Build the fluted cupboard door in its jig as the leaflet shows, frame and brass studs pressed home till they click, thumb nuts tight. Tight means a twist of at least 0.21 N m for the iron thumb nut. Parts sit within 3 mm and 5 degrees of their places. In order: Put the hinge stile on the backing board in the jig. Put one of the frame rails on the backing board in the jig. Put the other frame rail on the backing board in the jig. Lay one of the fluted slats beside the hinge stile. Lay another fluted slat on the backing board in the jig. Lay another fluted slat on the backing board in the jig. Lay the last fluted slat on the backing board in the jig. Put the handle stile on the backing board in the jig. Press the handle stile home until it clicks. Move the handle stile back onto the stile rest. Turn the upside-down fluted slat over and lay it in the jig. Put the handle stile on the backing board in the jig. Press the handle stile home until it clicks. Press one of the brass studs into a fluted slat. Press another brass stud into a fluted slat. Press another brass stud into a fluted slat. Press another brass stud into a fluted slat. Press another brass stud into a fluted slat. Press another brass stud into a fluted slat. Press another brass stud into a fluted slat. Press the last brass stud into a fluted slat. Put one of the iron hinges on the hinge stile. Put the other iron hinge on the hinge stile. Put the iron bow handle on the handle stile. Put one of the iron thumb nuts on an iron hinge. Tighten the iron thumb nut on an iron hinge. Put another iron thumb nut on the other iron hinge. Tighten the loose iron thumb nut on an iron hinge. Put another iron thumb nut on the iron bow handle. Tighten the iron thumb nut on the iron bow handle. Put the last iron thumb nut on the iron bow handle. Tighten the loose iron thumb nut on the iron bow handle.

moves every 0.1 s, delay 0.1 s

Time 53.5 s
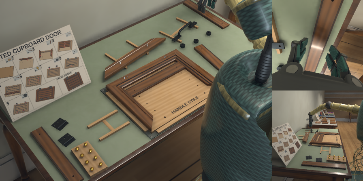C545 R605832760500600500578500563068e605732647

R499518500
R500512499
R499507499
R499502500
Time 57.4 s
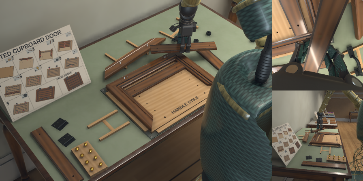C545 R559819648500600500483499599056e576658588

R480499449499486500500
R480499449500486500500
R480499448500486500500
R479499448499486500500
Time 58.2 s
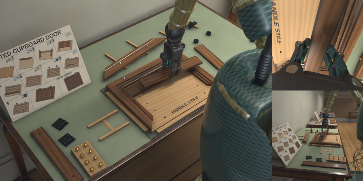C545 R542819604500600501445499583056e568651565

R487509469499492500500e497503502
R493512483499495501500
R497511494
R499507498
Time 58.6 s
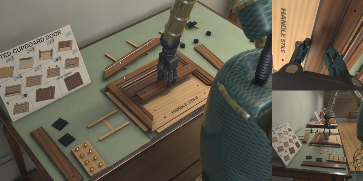C545 R538824595499600500438500578056e566653566

R499504499500500500500
R500503500
hold
R500500500
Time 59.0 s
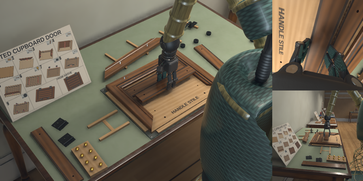C545 R538826595499600500437500578056e565654567

hold
hold
Re502500502
Re505500507
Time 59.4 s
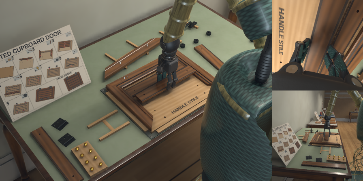C545 R538826595499600500437500578056e565654567

Re508499511
Re509499513
Re509500513
Re509500513
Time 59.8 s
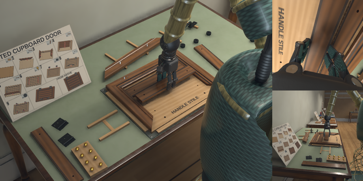C545 R538825595499600500437500578056e569654573

Re509500513
Re509501513
R501501500501500499500e505502510
R503505502502500498500
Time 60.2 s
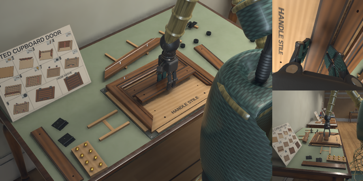C545 R538826595500600500437500578056e572654578

R503509503503500498500
R501510501503500497500
R499507500
R499505499501500499500
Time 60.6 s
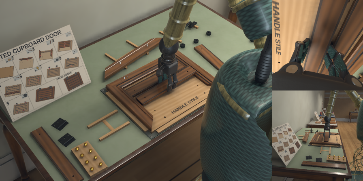C545 R538830596504600504437499578056e566657574

R499503499
R498501498
R497500497
R498501498499500501500
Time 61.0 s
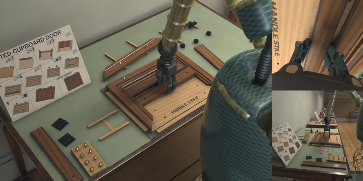C545 R538831595504600504438499578056e564658573

R499502499
R499502499499500502500
R499503499498500502500
R500503500498500502500
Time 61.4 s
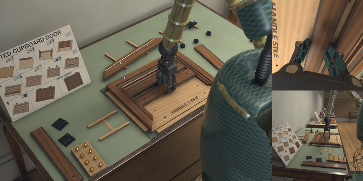C545 R538832595502600502438499578056e566659577

R501503500
R501502500499500501500
R500501500
hold
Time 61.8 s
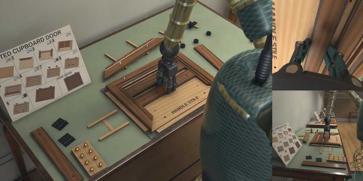C545 R538833595500600500438500578056e567660580

R500500500
hold
hold
hold
hold
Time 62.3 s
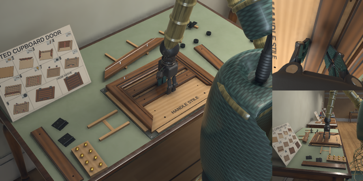C545 R538833595500600501438500578056e567660580

R500501500
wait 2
R500502500500500500510
R500502500500500500506
hold
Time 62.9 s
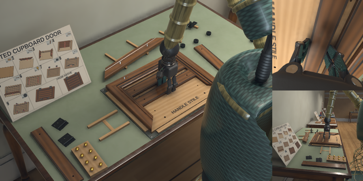C545 R538833595500600501438500578061e566660581

R500500500
R500495500
R501483500
R509473506500495500506
